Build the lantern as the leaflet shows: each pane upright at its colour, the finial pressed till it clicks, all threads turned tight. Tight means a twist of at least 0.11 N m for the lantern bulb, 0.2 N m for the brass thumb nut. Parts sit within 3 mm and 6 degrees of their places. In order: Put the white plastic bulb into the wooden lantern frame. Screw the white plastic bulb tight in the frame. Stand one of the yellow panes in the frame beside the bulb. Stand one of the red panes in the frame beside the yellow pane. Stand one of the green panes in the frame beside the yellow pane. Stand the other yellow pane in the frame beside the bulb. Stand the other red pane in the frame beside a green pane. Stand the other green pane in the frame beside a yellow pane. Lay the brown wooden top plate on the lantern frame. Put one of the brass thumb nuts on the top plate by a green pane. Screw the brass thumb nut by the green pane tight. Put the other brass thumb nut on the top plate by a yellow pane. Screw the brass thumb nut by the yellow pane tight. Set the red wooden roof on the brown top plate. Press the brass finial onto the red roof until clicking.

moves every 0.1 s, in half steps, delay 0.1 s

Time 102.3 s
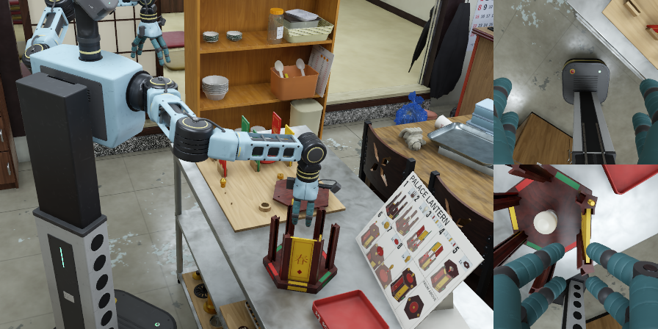C531 R544723549500600500481500402020t519482631i519518631m481518631r481482631e470658535 L415674718500600500587500451112t519566631i519434631m481434631r481566631e340631718

R439492640500528502500e500498500
R437498644502530502500e510502504
R437498644502530502500e524500511
R437498644502530500500e530500513
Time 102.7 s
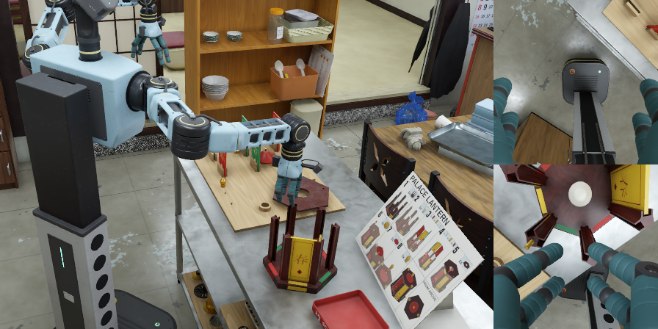C531 R535721572500600499465499406022t519481631i519519631m481519631r481481631e469656534 L415674718500600500587500451112t519566631i519434631m481434631r481566631e340631717

R435498644502530500500e543502522
R435500646502530502500e555506528
R435500646502530502500
R437500646502528502500
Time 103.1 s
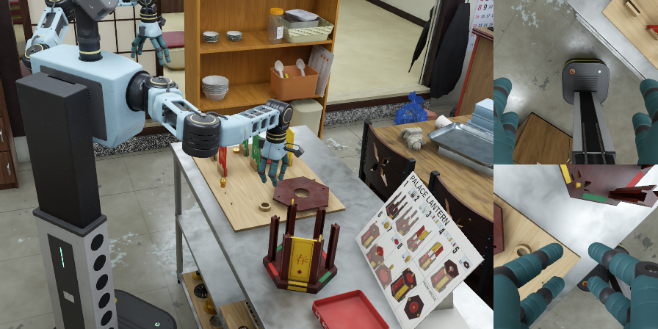C531 R525721596500600499450499414022t519481631i519519631m481519631r481481631e475656537 L415674718500600500587500451112t519566631i519434631m481434631r481566631e340631717

R437500644502528500500
R435498644502528500500
R435498644502530500500
R435498644504530502500
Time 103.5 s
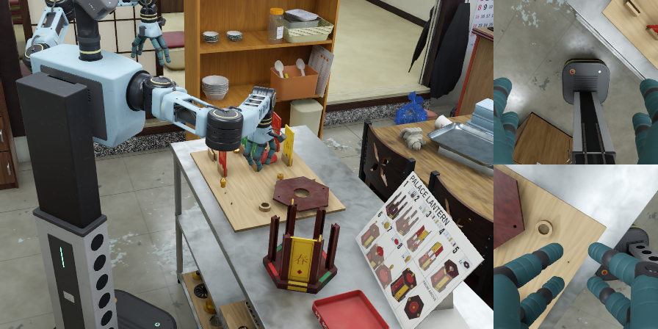C531 R515721620500600499436499423022t519481631i519519631m481519631r481481631e488657547 L415674718500600500587500451112t519566631i519434631m481434631r481566631e340630718

R435500644504530502500
R435500644502528500500
R437500644502528500500
R437498644502530500500
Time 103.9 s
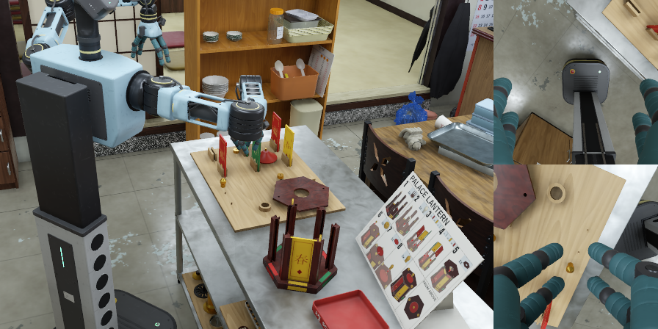C531 R505721644500600499424499435022t519481631i519519631m481519631r481481631e502659565 L415674718500600500587500451112t519566631i519434631m481434631r481566631e340630718

R437498644502530500500
R435498644502530500500e524510657
R435498644502528500500e510504654
R435500644502528500500
